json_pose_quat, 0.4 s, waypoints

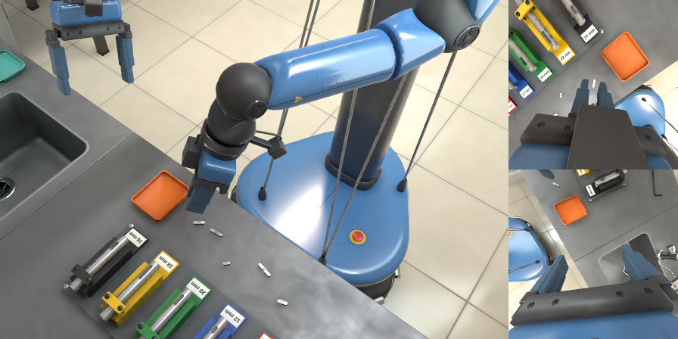R 514 -241 176, 35 29 -89, 92 -31 26, 94. L 537 -12 73, 35 -17 -92, -74 -65 -16, 18. Camera 808 311 738, -46 -35 -82, -62 78 1
{"right": {"position": [0.514, -0.241, 0.176], "rotation": [0.008, -0.774, -0.589, -0.231], "gripper": 0.094}, "left": {"position": [0.537, -0.012, 0.073], "rotation": [0.002, 0.887, -0.418, 0.196], "gripper": 0.018}}

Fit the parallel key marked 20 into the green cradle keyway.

{"right": {"position": [0.514, -0.242, 0.160]}, "left": {"position": [0.536, -0.013, 0.056]}}
